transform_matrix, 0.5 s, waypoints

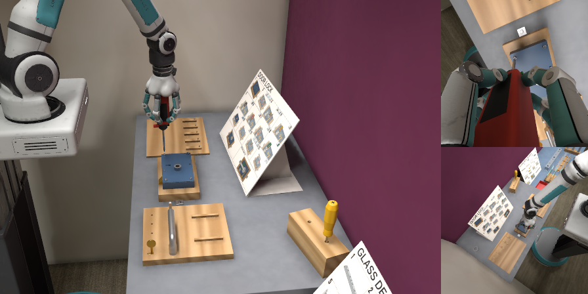R 385 248 1028, -2 2 -100, 23 -97 -2, 39, tips 0 -29 146, 23 -6 145, 11 23 145, -18 21 145, -28 -11 146. Base. Camera 355 -1101 1713, 14 85 -51, 99 -15 2
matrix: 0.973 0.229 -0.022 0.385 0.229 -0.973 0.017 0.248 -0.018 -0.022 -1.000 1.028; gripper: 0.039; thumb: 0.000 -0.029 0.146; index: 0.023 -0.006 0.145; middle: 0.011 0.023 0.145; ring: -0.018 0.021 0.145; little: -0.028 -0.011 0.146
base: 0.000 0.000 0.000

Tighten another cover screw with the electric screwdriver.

matrix: 0.973 0.230 -0.022 0.387 0.230 -0.973 0.019 0.249 -0.017 -0.024 -1.000 1.023; gripper: 0.024; thumb: 0.000 -0.002 0.131; index: -0.009 0.005 0.122; middle: -0.004 -0.006 0.124; ring: 0.002 -0.007 0.123; little: 0.007 -0.001 0.123
